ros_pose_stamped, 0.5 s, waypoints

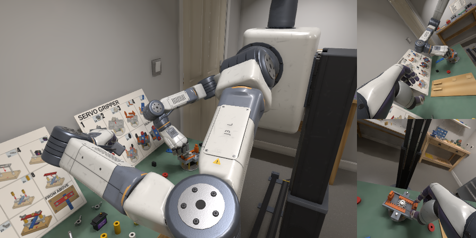R 350 36 76, -7 -26 -96, -95 31 -1, 6, tips 15 31 124, 16 59 125, 7 45 63, -10 42 56, -22 42 51. L 409 360 222, 18 -36 -92, -40 82 -40, 40, tips 15 -19 124, 21 -74 125, 4 -74 125, -12 -75 122, -28 -77 109. Base. Camera -71 757 596, 48 -78 -39, -86 -52 -1
right_pose: {position: {x: 0.3496, y: 0.0360, z: 0.0764}, orientation: {x: 0.581, y: -0.802, z: 0.086, w: 0.108}}
right_gripper: {position: 0.0057}
right_thumb: {thumb_x: 0.0153, thumb_y: 0.0311, thumb_z: 0.1240}
right_index: {index_x: 0.0157, index_y: 0.0588, index_z: 0.1255}
right_middle: {middle_x: 0.0068, middle_y: 0.0447, middle_z: 0.0632}
right_ring: {ring_x: -0.0099, ring_y: 0.0421, ring_z: 0.0559}
right_little: {little_x: -0.0219, little_y: 0.0422, little_z: 0.0506}
left_pose: {position: {x: 0.4085, y: 0.3600, z: 0.2217}, orientation: {x: -0.219, y: 0.954, z: -0.200, w: 0.048}}
left_gripper: {position: 0.0399}
left_thumb: {thumb_x: 0.0148, thumb_y: -0.0194, thumb_z: 0.1243}
left_index: {index_x: 0.0210, index_y: -0.0743, index_z: 0.1252}
left_middle: {middle_x: 0.0041, middle_y: -0.0743, middle_z: 0.1250}
left_ring: {ring_x: -0.0124, ring_y: -0.0747, ring_z: 0.1217}
left_little: {little_x: -0.0277, little_y: -0.0772, little_z: 0.1092}
base: {forward: 0.0000, left: 0.0000, turn_left: 0.000}

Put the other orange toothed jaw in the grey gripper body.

right_pose: {position: {x: 0.3497, y: 0.0359, z: 0.0756}, orientation: {x: 0.581, y: -0.802, z: 0.086, w: 0.108}}
right_gripper: {position: 0.0171}
right_thumb: {thumb_x: 0.0153, thumb_y: 0.0235, thumb_z: 0.1241}
right_index: {index_x: 0.0146, index_y: 0.0681, index_z: 0.1258}
right_middle: {middle_x: 0.0068, middle_y: 0.0437, middle_z: 0.0681}
right_ring: {ring_x: -0.0099, ring_y: 0.0401, ring_z: 0.0619}
right_little: {little_x: -0.0209, little_y: 0.0392, little_z: 0.0536}
left_pose: {position: {x: 0.4087, y: 0.3601, z: 0.2216}, orientation: {x: -0.219, y: 0.954, z: -0.200, w: 0.048}}
left_gripper: {position: 0.0398}
left_thumb: {thumb_x: 0.0146, thumb_y: -0.0189, thumb_z: 0.1243}
left_index: {index_x: 0.0210, index_y: -0.0735, index_z: 0.1254}
left_middle: {middle_x: 0.0041, middle_y: -0.0745, middle_z: 0.1249}
left_ring: {ring_x: -0.0125, ring_y: -0.0746, ring_z: 0.1218}
left_little: {little_x: -0.0275, little_y: -0.0780, little_z: 0.1092}
base: {forward: 0.0000, left: -0.0001, turn_left: 0.000}
